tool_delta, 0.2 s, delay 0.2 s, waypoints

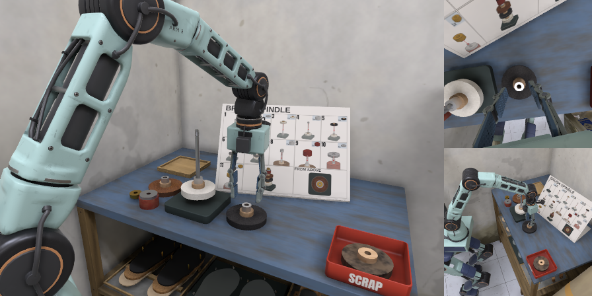R 67 361 717, 0 100 2, 93 1 -37, 55. Base. Camera 443, 0 31 95, 100 0 0

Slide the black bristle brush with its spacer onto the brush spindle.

R500502501499498504500 B500501500
